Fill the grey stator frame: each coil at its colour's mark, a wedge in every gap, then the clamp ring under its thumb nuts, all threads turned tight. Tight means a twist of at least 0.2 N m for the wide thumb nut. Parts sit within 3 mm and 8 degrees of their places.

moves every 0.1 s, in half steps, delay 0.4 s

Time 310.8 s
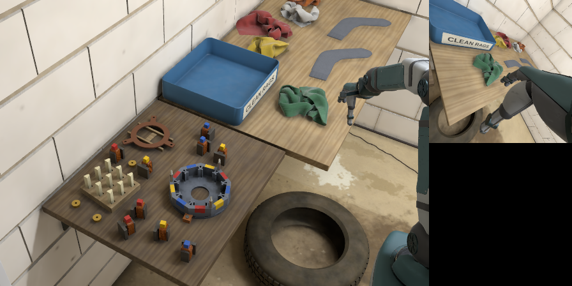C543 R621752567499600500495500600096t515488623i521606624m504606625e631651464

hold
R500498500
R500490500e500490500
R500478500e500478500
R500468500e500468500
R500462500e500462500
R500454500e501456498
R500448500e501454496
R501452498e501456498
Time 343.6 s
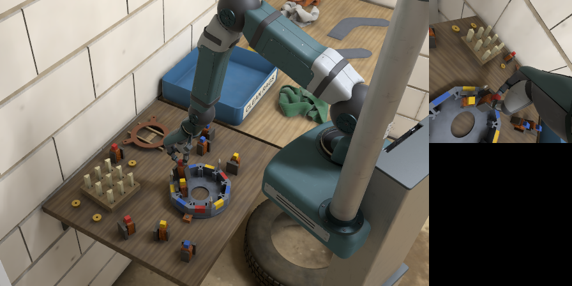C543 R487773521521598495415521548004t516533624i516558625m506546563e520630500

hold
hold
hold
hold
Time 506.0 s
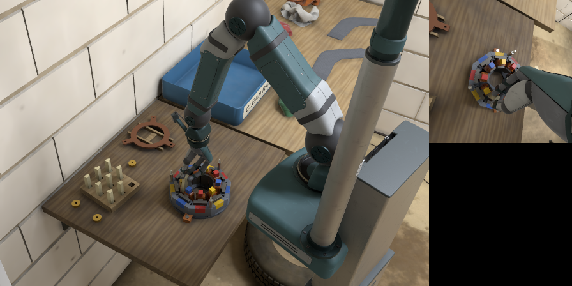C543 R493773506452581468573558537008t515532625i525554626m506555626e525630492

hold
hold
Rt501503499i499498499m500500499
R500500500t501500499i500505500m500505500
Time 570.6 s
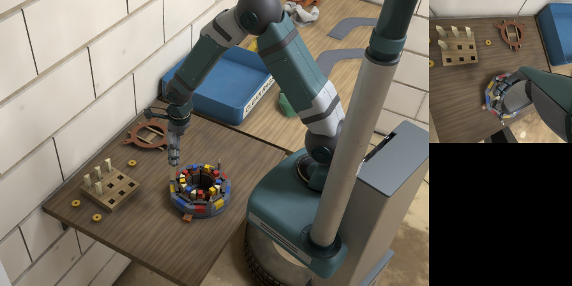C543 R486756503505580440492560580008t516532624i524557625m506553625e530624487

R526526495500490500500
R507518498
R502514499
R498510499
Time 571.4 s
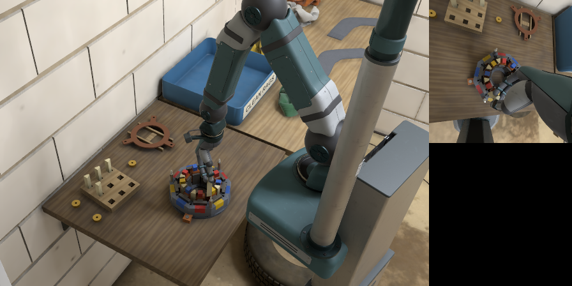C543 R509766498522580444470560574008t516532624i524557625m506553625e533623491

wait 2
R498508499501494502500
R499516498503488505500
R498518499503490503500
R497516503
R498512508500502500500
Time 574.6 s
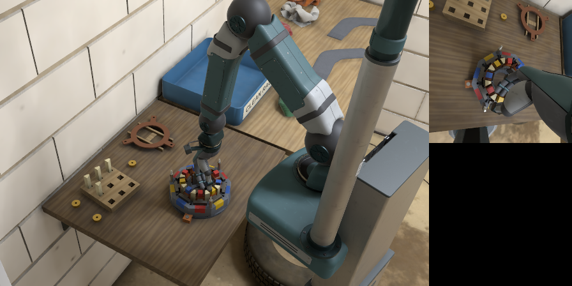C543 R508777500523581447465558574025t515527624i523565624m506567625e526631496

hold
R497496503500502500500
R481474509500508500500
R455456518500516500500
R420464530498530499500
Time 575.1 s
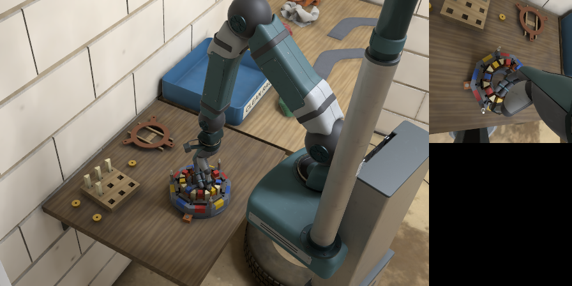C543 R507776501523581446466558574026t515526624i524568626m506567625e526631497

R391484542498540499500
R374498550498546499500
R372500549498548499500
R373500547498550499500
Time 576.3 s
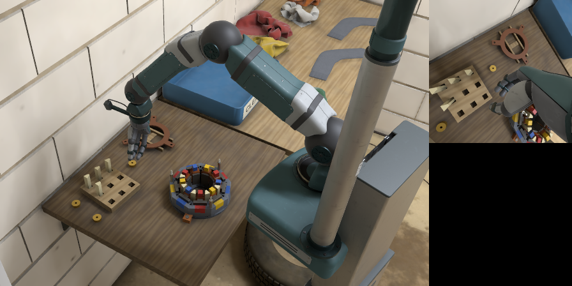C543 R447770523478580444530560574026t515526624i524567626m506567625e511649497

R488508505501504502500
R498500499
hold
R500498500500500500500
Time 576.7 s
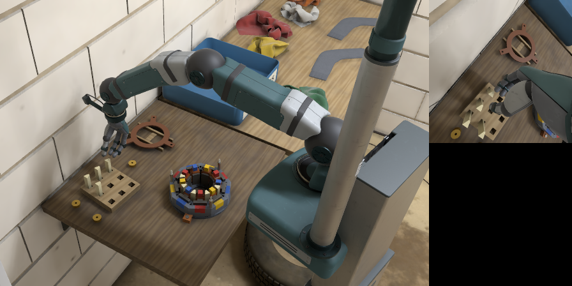C543 R428776530466580451547560565026t515526624i524567626m506567625e504669499

hold
hold
R500508500
R500516500
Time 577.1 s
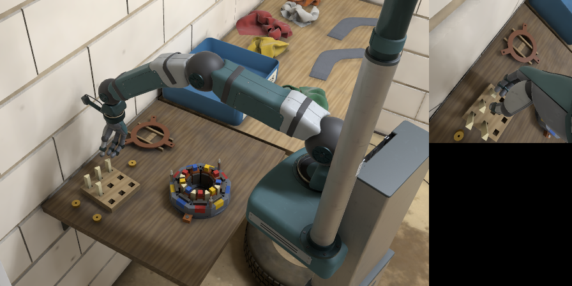C543 R428776530465580451547560565026t515526624i524567626m506567625e503671499

R500526500
R500532500
R502532501
R500522500t500505500i500494500m500496500
R501512502
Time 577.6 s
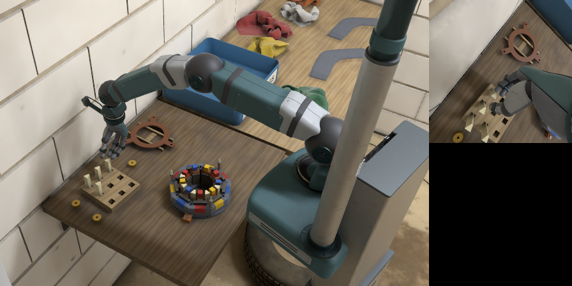C543 R428778530465580451547560565026t515526624i524567626m506567625e503673499

R503504503t500505500i500494500m500496500
R503500503t500504500i500494500m500495500
Rt500504500i500494500
Rt500504500i499493500m500495500
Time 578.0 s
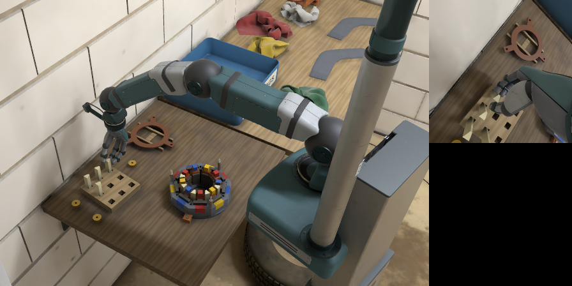C543 R428784530465580451547560565021t515528624i524564626m506565625e502677499

Rt499500500i499493499m500495500
Ri499493499m500495500
Rm500494500
Rt500501499m500494499
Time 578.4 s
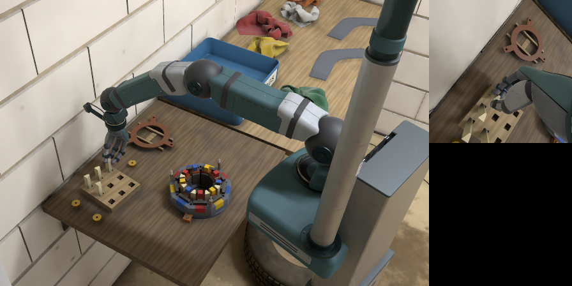C543 R428784530465580451547560565011t515532625i525558626m506560625e502678500

Rt500505499m500498499
Rt501509498i499496499m500498498
hold
hold
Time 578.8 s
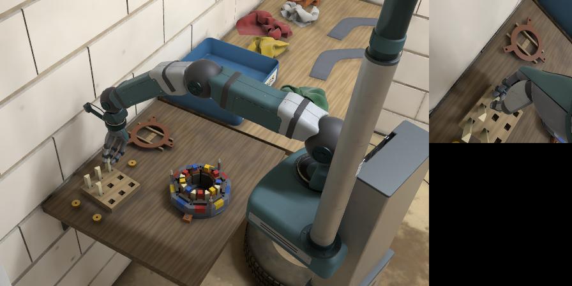C543 R428784530465580451547560565010t515529625i524553626m506556626e502678500

hold
hold
hold
R500492500
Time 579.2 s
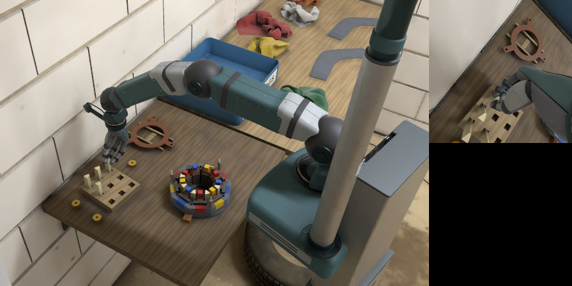C543 R428784531465580451547560565008t515531625i524553626m506555625e502678500

R500482500
R500472500
R502466499500498500500
R517458499500488500500
R537450496500470500500
R571424492500442500500
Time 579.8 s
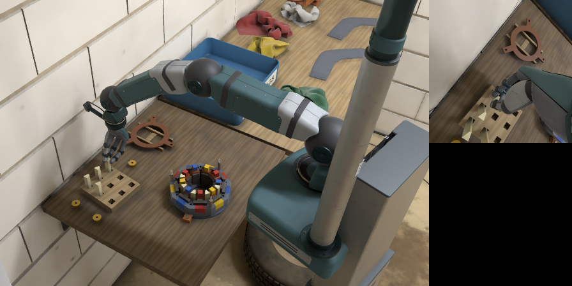C543 R428782531465580451547560565007t515531625i525553626m506555625e503676500

R602404487500416500500
R620412482500402500500
R626438477499398498500
R624468477499396498500
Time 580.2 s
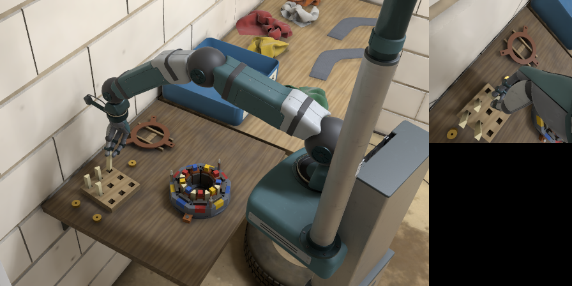C543 R432774530470580448540560569007t515532625i524553626m506555625e505666499

R624488477499394498500
R627498474499394498500
R628500472500394500500
R629502468500394500500
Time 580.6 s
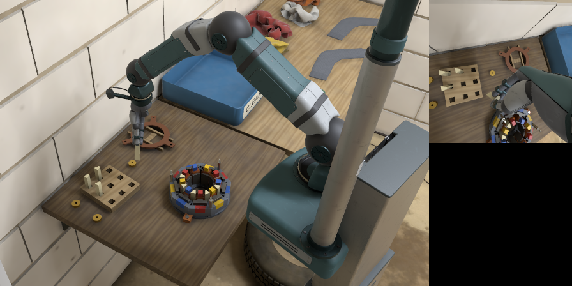C543 R457757526507580441489560579007t515532625i524553626m506555625e517642498

R631508468499394498500
R626526471499400498500
R617542473499410498500
R583542481498436499500
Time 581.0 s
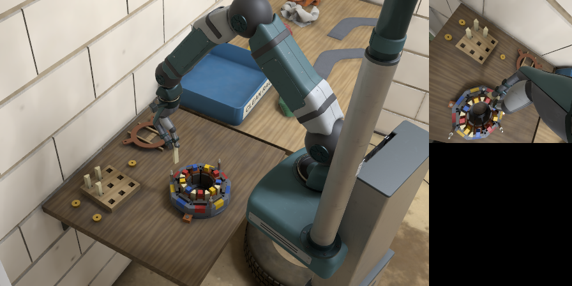C543 R485755521546580463437560550007t515532625i524553626m506555625e528629495

R545532489500464500500
R518524495500484500500
R504516499
R500510500
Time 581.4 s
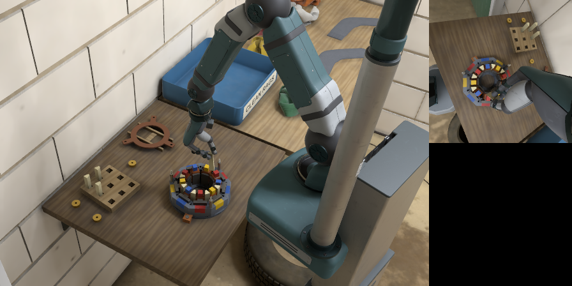C543 R512760517560580503420560497007t515532625i524553626m506555625e535623494

R500508500
hold
hold
hold
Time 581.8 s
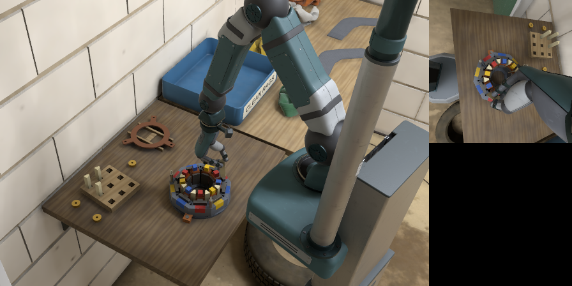C543 R518766516559580513422560483007t515532625i524553626m506555625e534625496

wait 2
R501502496507498506500
R502504492511494512500
R502508492509494511500
R499512496
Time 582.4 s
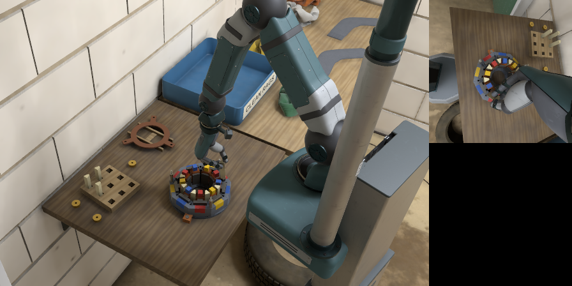C543 R518767516559580513422560483007t515532625i524553626m506555625e534625496

R496516499
R496514499
R492510498500498500500
R488508498500496500500
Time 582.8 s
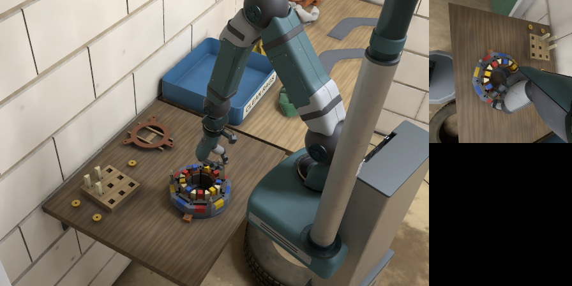C543 R518768515553583519419556484007t515532625i524553626m506555625e534625495

R486508498
R489508497500498500500
R494510498500498500500
R502516501
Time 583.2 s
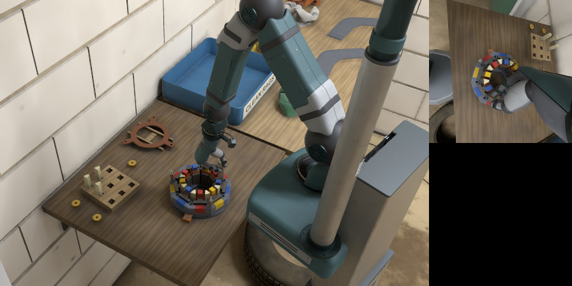C543 R517771514553583519419556484007t515532625i524553626m506555625e532627496

R506522502500502500500
R510524503
R506514502500502500500
hold
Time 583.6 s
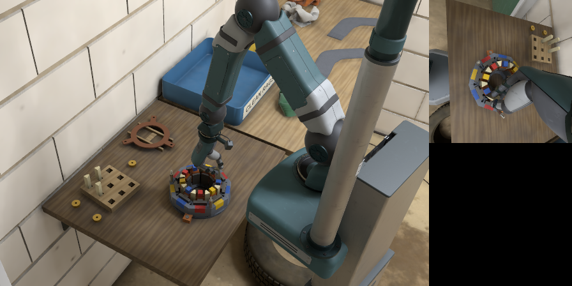C543 R514773514553583520419556482006t515533624i524553626m506555625e530628497

R500500500
hold
hold
Rt500503499i499500499m500502500
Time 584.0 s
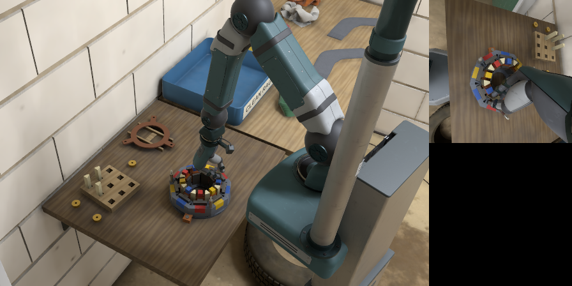C543 R516777514553583519419556483006t515533625i524553626m506555625e528632499

Rt500498499i500508500m500508500
Rt500494500i499508499m500511500
Ri500512500m500510500
Ri500511499m500508500
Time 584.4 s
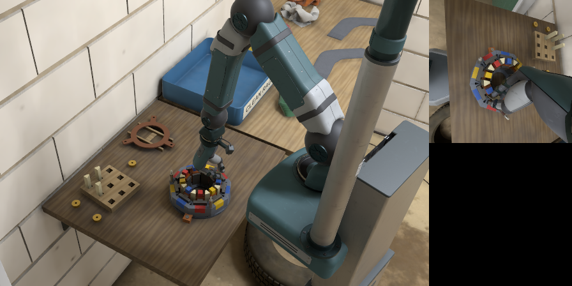C543 R516777514553583519419556483006t515533625i524553626m506555625e528632499

Ri500510499m500506501
Ri500509499
Ri500503500m500499500
R496500499500498500500i500498501
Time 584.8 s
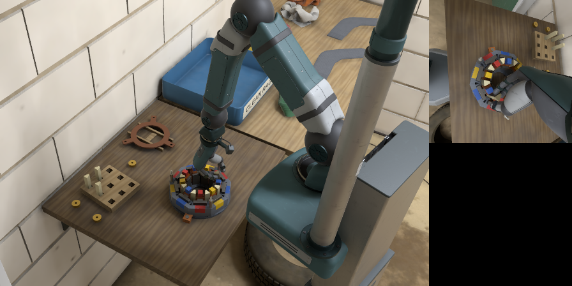C543 R516777514553583519419556483019t515529624i524561626m506564625e528632499

R492498498
R492498498i500497500
Ri500498500m500499500
hold
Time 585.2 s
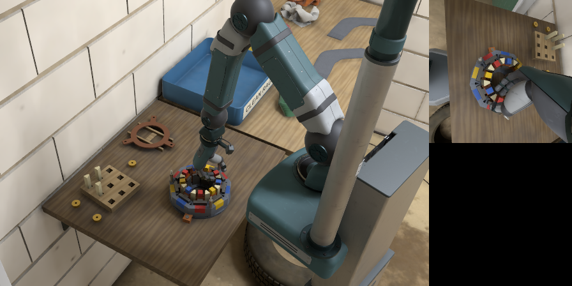C543 R516777514553583519419556483028t515527624i524571624m506569626e528632499

hold
R499496504494506492500t500490500i500510500m500510500
R497494503489510486500
R497496503491508489500i500509500
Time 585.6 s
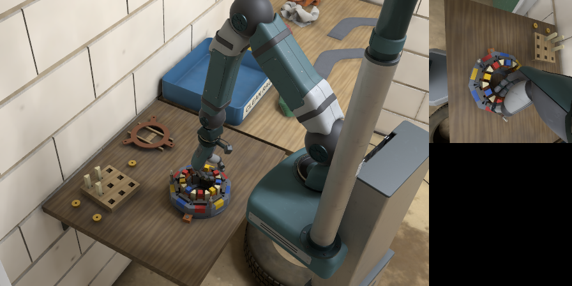C543 R515777514553583520419556482025t515527624i524567625m506567625e527632498

hold
R502500501500500500500m500501500
hold
R500500500
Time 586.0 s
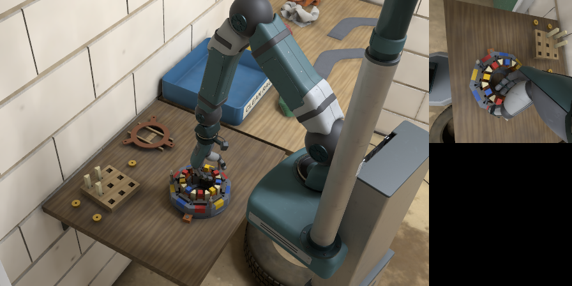C543 R514776514558580514422560483042t515519625i524575625m506575625e527632499

hold
hold
hold
R500506500
R500512500
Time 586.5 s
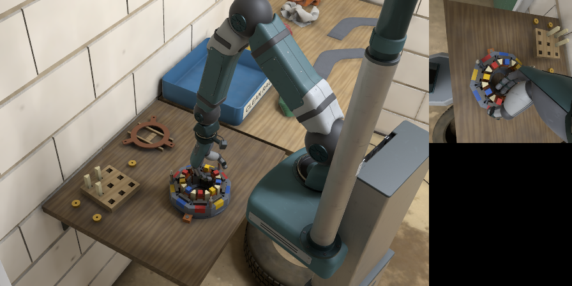C543 R514776514559580513422560483045t515517624i524577625m506577625e527633499

R500522500
R500530500
R500534500
R500534500
R500526500
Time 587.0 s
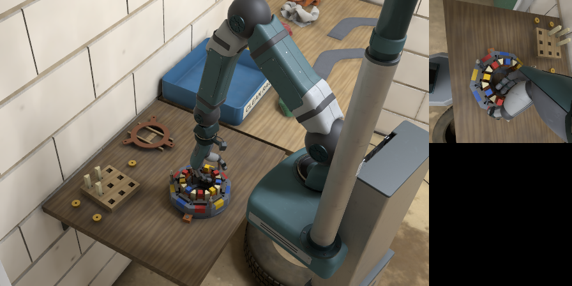C543 R514777514559580513422560483045t515517624i524577625m506577625e526633500

R500518500
R498508499
R494502498500498500500
R492500498
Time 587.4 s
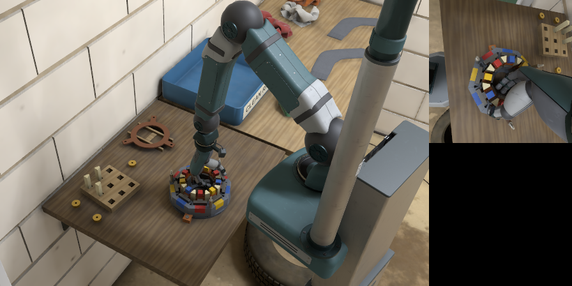C543 R514784514559580513422560483045t515517624i524577625m506577625e523639502

R492500498500498500500
R494500498
R498500499
R506500502500502500500
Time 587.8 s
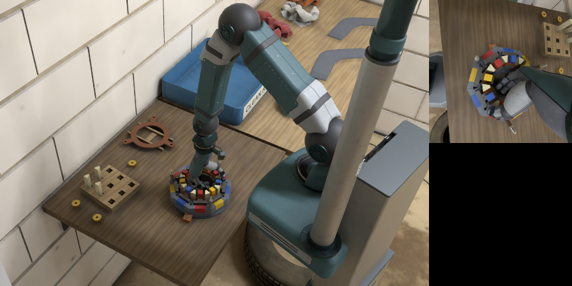C543 R514786514559580513422560482045t515517624i524577625m506577625e521641503

R511500503
R510500503500502500500
hold
hold
